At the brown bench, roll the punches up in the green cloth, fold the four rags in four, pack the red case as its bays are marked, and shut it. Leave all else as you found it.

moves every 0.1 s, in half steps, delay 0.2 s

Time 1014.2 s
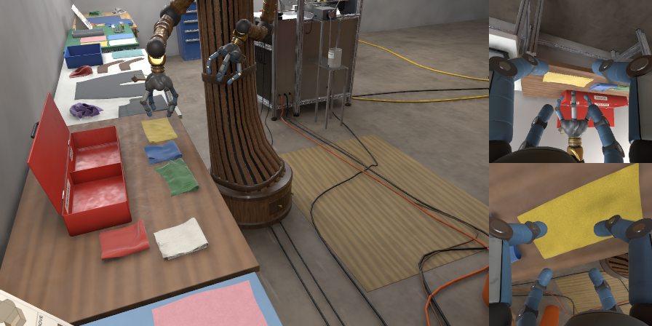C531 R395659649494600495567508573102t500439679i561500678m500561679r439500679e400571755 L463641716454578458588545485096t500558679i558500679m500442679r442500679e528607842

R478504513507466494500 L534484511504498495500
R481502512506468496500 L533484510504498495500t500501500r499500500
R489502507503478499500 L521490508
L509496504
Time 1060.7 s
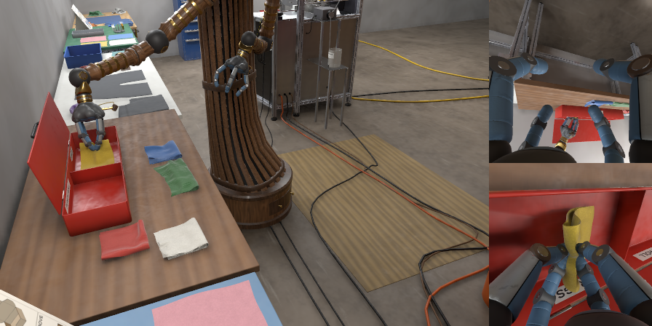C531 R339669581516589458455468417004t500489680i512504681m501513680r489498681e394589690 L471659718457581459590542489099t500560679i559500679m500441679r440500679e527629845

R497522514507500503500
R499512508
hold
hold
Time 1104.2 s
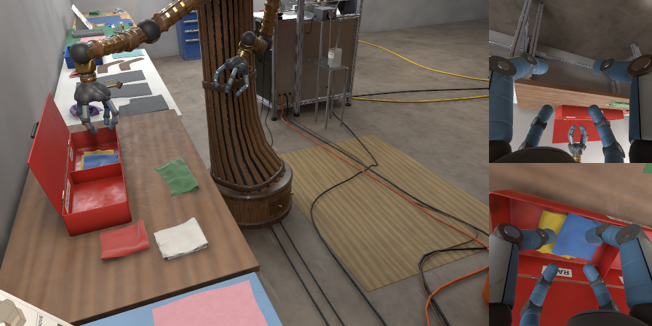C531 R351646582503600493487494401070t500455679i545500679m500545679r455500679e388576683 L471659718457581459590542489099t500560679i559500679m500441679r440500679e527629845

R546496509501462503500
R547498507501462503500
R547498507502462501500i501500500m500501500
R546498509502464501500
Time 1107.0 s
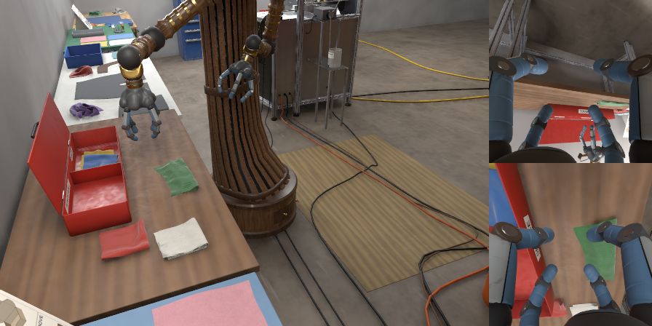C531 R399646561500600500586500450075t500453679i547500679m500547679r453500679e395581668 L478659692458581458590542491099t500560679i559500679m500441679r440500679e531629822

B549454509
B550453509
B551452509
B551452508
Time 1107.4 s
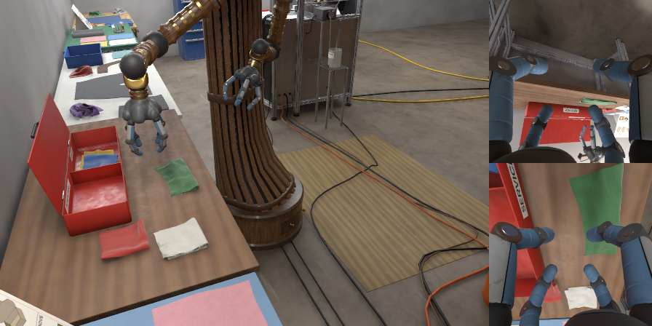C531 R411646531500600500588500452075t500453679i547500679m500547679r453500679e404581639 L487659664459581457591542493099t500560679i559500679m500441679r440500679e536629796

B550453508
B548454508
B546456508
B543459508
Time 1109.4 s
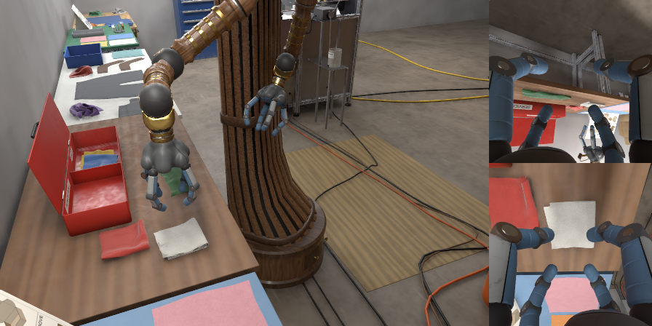C531 R444646457500600500590500457075t500453679i547500679m500547679r453500679e432581560 L512659594462581455591542498099t500560679i559500679m500441679r440500679e553629726

R500530500500498500500t500501500r501500500
R498562495500494500500i499500500m500499500
R498576493500494500500
R498574493499494502500
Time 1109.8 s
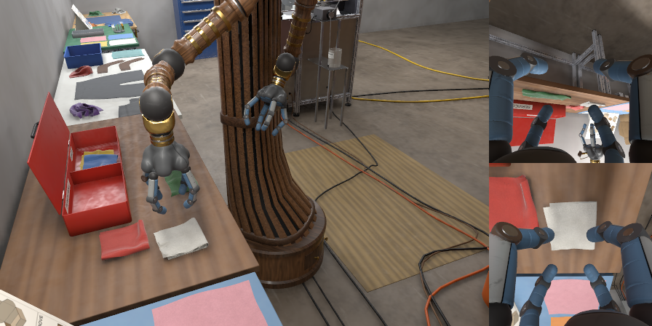C531 R444651457500600501591500458074t500453679i547500679m500547679r453500679e432582560 L512659595462581455591542498099t500560679i559500679m500441679r440500679e553629726

R498574493497494501500t500501500i499500500
R500568496497494501500
R500540500
hold
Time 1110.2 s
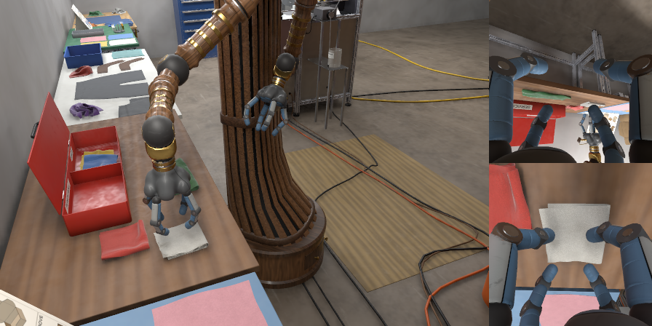C531 R443668455500600501593500463073t500454679i546500679m500546679r454500679e436586558 L512659594462581455591542498099t500560679i559500679m500441679r440500679e553629726

hold
R502498501r501500500
R502502501
R502514501
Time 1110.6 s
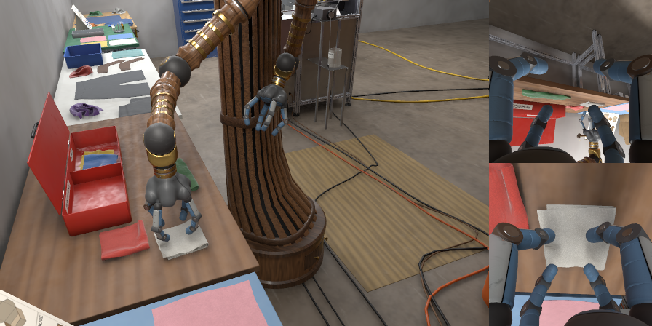C531 R443671455500600500593500464072t500454679i546500679m500546679r454500679e437588558 L512659595462581455591542498099t500560679i559500679m500441679r440500679e553629726

R502528501
R502534501
R502534501500500500500e516514491
R502524501e514512492
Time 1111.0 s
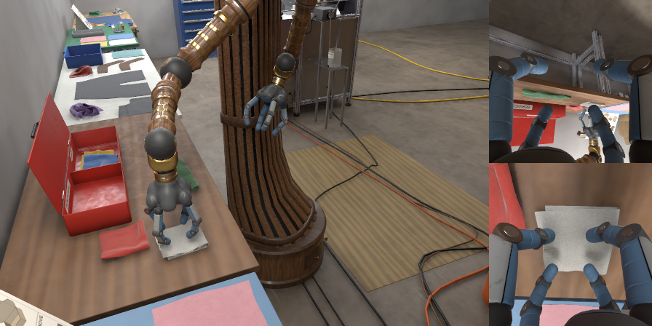C531 R443675455500600500593500464072t500454679i546500679m500546679r454500679e438588558 L512659595462581455591542498099t500560679i559500679m500441679r440500679e553629726

R501512503
R501508503
R501508503
hold
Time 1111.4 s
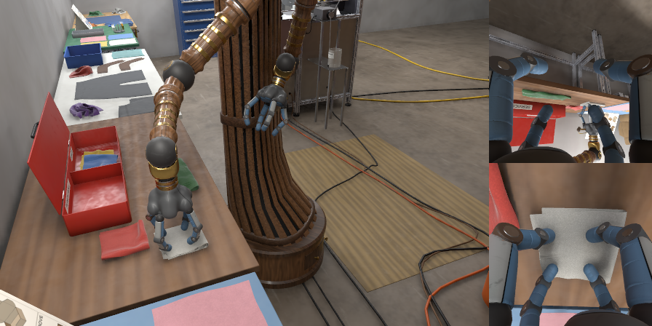C531 R443680454500600500593500464072t500454679i546500679m500546679r454500679e440591557 L512659595462581455591542498099t500560679i559500679m500441679r440500679e553629726

hold
R502504501t500499500r499499500
Rm500499500
hold
Rr499499501
R505504508
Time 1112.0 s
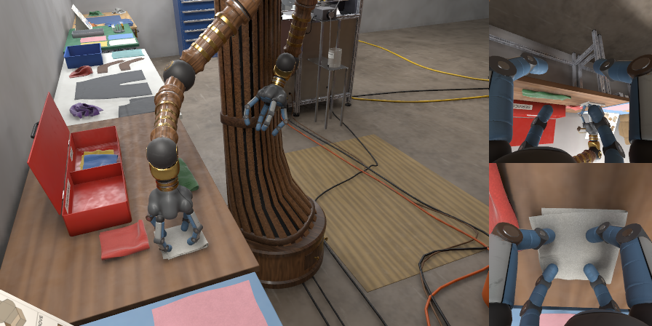C531 R443681454500600500593500464072t500454679i546500679m500546679r455500678e441591557 L512659595462581455591542498099t500560679i559500679m500441679r440500679e553629726

R515502523m499500500
R523502536501502498500i500501500
R528504540
R528504540503502499500
R528502540503502499500
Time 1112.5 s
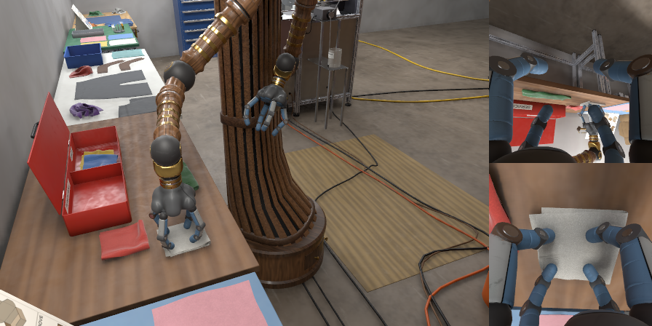C531 R445681458500600499593500463072t500454679i545500679m499545679r454499679e440593561 L512659594462581455591542498099t500560679i559500679m500441679r440500679e553629726

R526504540m501500500
R526504540503502499500r501501500
R526502540
R528502540503502499500t500500501i501500501e510520531
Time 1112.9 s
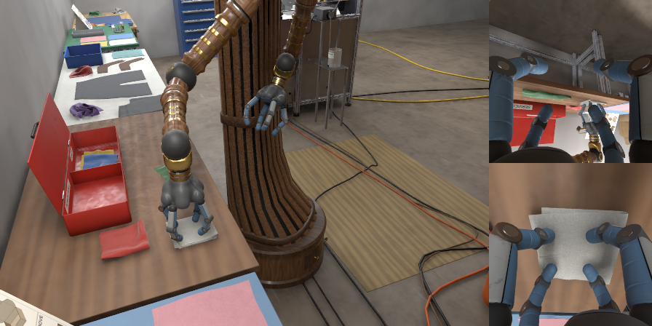C531 R450681466500600499593500462072t500454679i545500679m499545679r453499679e440596569 L512659595462581455591542498099t500560679i559500679m500441679r440500679e553629726

R528504540r501501500
R528502540503502499500
R526504540m501501500
R526504538t500499500i501500500r501501500
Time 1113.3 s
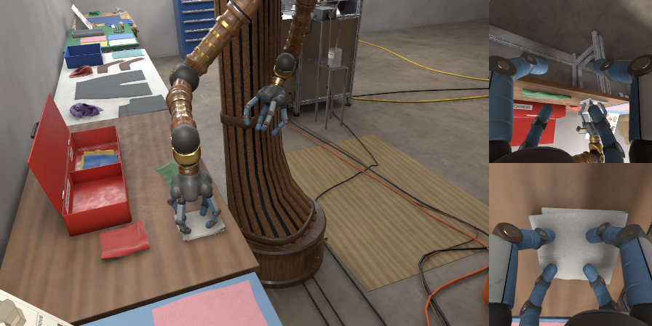C531 R456681474500600499592500461071t500455679i545500679m500545679r454500679e441600577 L512659595462581455591542498099t500560679i559500679m500441679r440500679e553629726

R526502538503502499500
R526502540
R526504540
R528502540501502498500t500499500i502500500m499500500
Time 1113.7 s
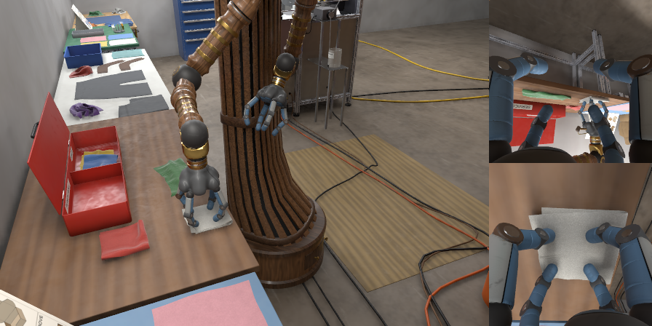C531 R461681482500600499592500460072t500454679i545500679m500546679r454500679e442602584 L512659595462581455591542498099t500560679i559500679m500441679r440500679e553629726

R528502540
R526504538503502499500
R522502532r501501501
hold
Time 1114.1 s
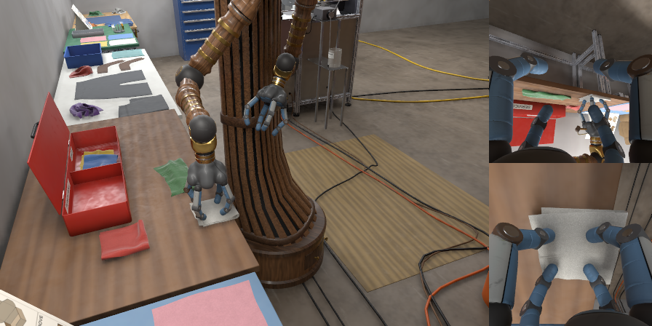C531 R466681490500600499591500459072t500454679i546500679m500546679r454500679e444604592 L512659595462581455591542498099t500560679i559500679m500441679r440500679e553629726

hold
R503504503m501500500r501500500
hold
Ri500500501
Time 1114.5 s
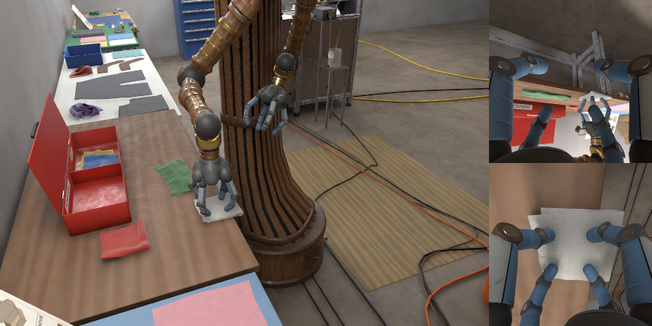C531 R469681493500600499591500458072t500454679i546500679m500546679r455500679e444605595 L512659595462581455591542498099t500560679i559500679m500441679r440500679e553629726

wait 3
R501484503i502500500m500501500r499500500
R501462503t500498499i503500500m500502500r498500500
R501452503t500498500i502500500r497500500
R505452504499500502500t500498500m500502500r497500500
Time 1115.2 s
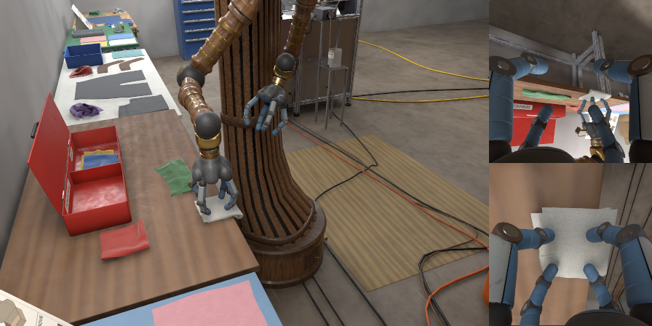C531 R469678494500600500591500458073t500454679i547500679m500546679r454500679e444605595 L512659595462581455591542498099t500560679i559500679m500441679r440500679e553629726

R522464508495500513500t500498500i501500499m500502500e503502499
R540478513493500523500t500498500i503500500m500503500r497500500
R549486516489500528500t500498500i503500500
R551486517489500530500t500498500i503500500m500503500r497500500
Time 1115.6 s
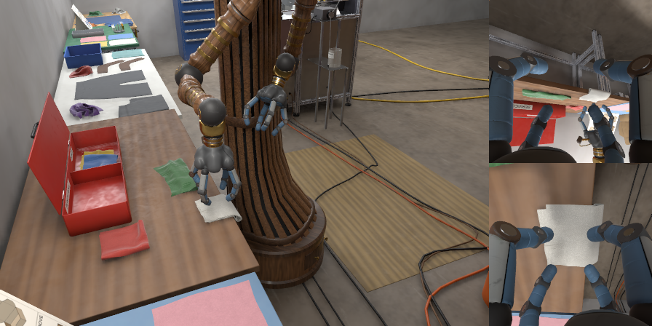C531 R471670495494600498591505458078t500451679i548500679m500549679r451500679e443603595 L512659595462581455591542498099t500560679i559500679m500441679r440500679e553629726

R549486516489500528500t500497500i503500500m500503500r497500500
R548488516491500529500
R536504513491500529500t500497500i503500500m500503500r497500500
R526520510489500528500
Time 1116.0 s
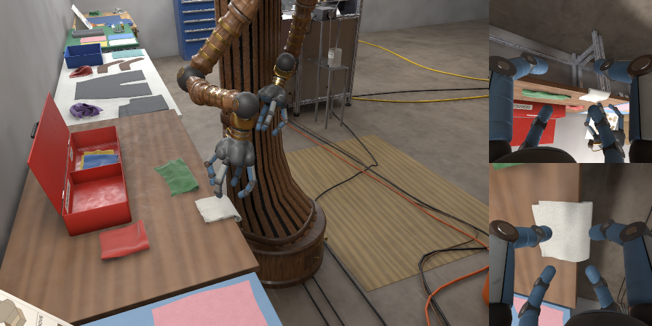C531 R481667498473596490588520457085t500448679i552500679m500552679r448500679e444605593 L512659595462581455591542498099t500560679i559500679m500441679r440500679e553629726

R521526508489500528500t500497500i503500500m500503500r497500500
R519528507489500530500
R518528509491500531500t500497500i503500500m500503500r497500500
R518528509489500528500
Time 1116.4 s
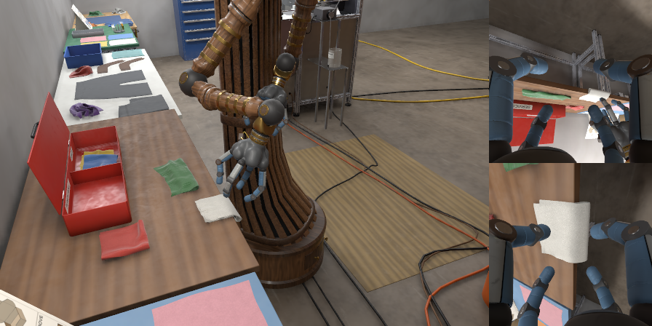C531 R486671499453586482582535455091t500445679i555500679m500555679r445500679e447607588 L512659595462581455591542498099t500560679i559500679m500441679r440500679e553629726

R507532503492500521500
R494538498495500513500
R486540497496500511500
R484536496496500509500t500501500i499500500m500499500r502500500
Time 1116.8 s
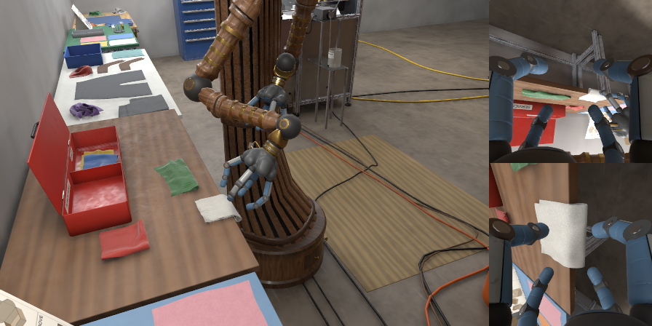C531 R487677500438575477574547452095t500442679i557500679m500557679r443500679e452610582 L512659595462581455591542498099t500560679i559500679m500441679r440500679e553629726

R477522493498500506500r501500500
R466508489t500502500i498500500m500498500r502500500
R460500487t500503500i495500499m500495499r506500499
R460498487i497500500m500497500r503500500
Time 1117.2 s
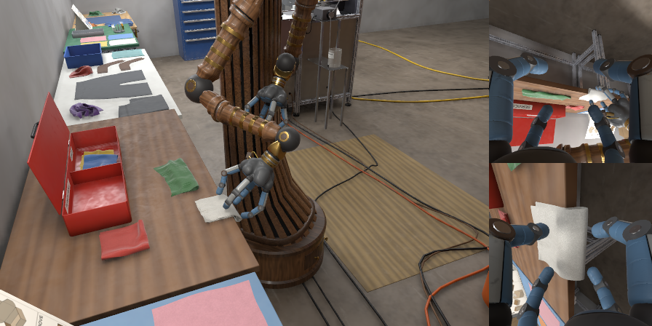C531 R482684498433570476571550451094t500443679i557500679m500557679r443500679e453611580 L512659595462581455591542498099t500560679i559500679m500441679r440500679e553629726

R477496493i496500499m500496499r504500499
R494492500t500506498i492500498m499492498r508500498
R499490502500500500500t500504500i500499500m499496500r502500500
R499490502t500503500i495499500m499496500r504500500
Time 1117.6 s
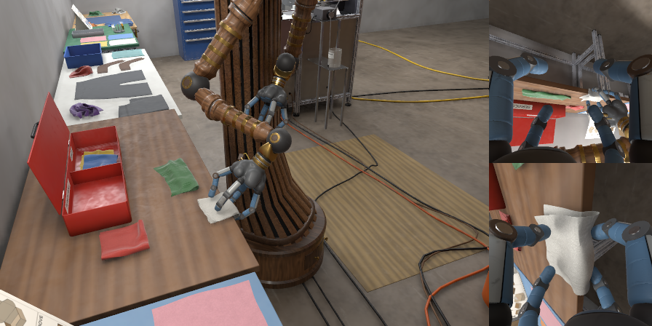C531 R476684496434571476571550451088t500446679i554501679m501553678r448500679e450608581 L512659595462581455591542498099t500560679i559500679m500441679r440500679e553629726

R499490502500500500500t500499501i499499501m499501501r500500501
R501490503t500502501i496498501m499497501
Rt500500501i499498500m499500500e496494494
Rt500505499i491498498m499492498r508500498
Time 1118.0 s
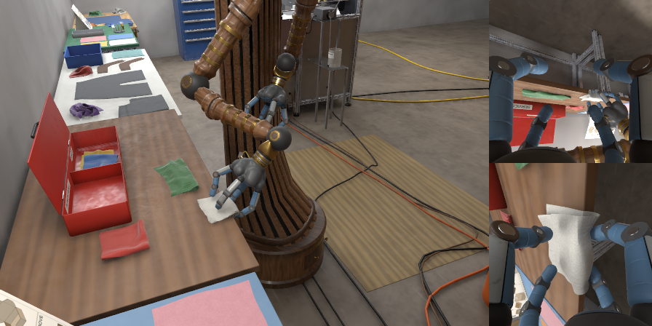C531 R477682496434571476572550451082t500450679i553502679m501551678r452500679e449608582 L512659595462581455591542498099t500560679i559500679m500441679r440500679e553629726

Rt500501500i496499499m499497500r501500500
Rt500503499i495499499m499496499r503500499
Rt500499500i498498500m499500501r496500501
Rt500500501i499498500r499500501
R500496500t500501500i495498500m499497500r500500501
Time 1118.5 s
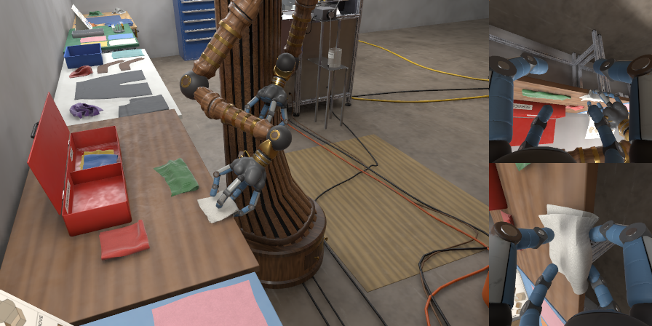C531 R477682496434572476572550451076t500453678i550501679m501548679r454500678e449607581 L512659595462581455591542498099t500560679i559500679m500441679r440500679e553629726

R500492500500500500500i497499500m499498500r502500500
R502490501t500505498i491499498m499492498r508500498
R501490503t500508498i488499497m499488497r511500497
R501492503t500504499i492499498m500492498r506500498
R501494503500500500500t500503500i495499499m499495499r503500499
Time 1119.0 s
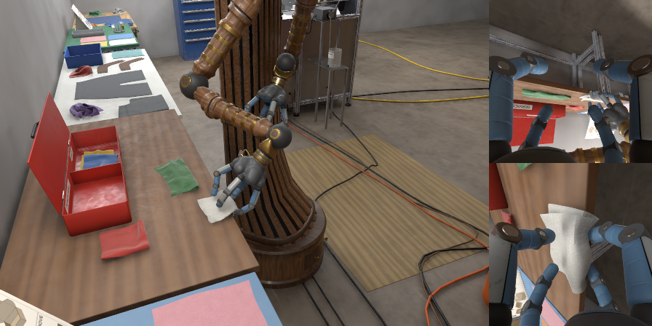C531 R477681496435572476572549451069t500456678i547501678m500545678r458500678e449607581 L512659595462581455591542498099t500560679i559500679m500441679r440500679e553629726

R500494500t500502500i496499499m499496499r502500500
R502494501m499496499
Rt500502500i496499499r502500500
R501496503i496499500m499496500r502500500
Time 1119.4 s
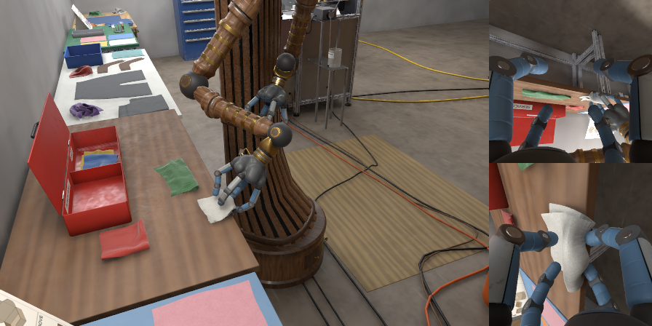C531 R478680496435572477572549451059t500461677i541501677m501540677r464500676e448607581 L512659595462581455591542498099t500560679i559500679m500441679r440500679e553629726

R503496503t500502500r502500500
R503496503t500502500i496499500m500496500r503500500
R503496503t500503499i495499498m500495498r504500499
R504496501t500499502i502499502m500502502r497500503
